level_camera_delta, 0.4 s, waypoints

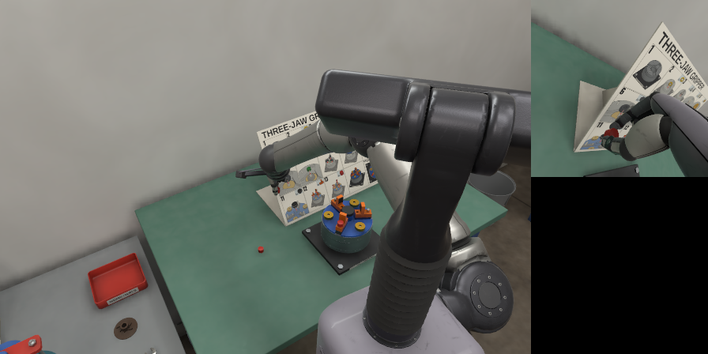R -8 708 796, 0 100 0, 16 0 99, 4, tips 12 27 104, 13 49 106, 6 38 53, -8 36 47. Base. Camera 1721, -3 64 77, 100 5 0

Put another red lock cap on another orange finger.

R500501501500500500496t502513496i502488495m500500500r500500500 B480524421
